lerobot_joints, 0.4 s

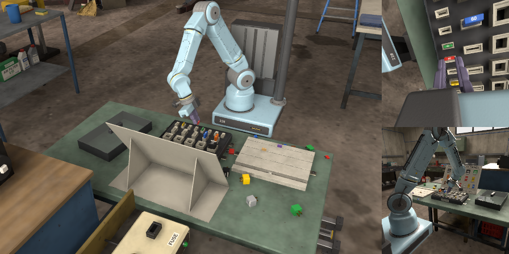R joints 44 26 28 119 2 56 -135, 449 -79 84, -2 44 -90, 100 0 -2, 18. Torso joints 489. Base. Camera 1688 454 941, -76 -34 -56, -41 91 -1
{"j1.pos": 44.3, "j2.pos": 26.1, "j3.pos": 27.6, "j4.pos": 119.1, "j5.pos": 1.9, "j6.pos": 56.1, "j7.pos": -135.3, "grip.pos": 25, "t1.pos": 488.7, "forward.pos": 0.0, "left.pos": 0.0, "turn_left.pos": 0.0}

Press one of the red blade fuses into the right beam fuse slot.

{"j1.pos": 49.8, "j2.pos": 31.0, "j3.pos": 29.8, "j4.pos": 117.7, "j5.pos": 4.8, "j6.pos": 59.6, "j7.pos": -143.0, "grip.pos": 0, "t1.pos": 488.7, "forward.pos": 0.0, "left.pos": 0.2, "turn_left.pos": 0.0}
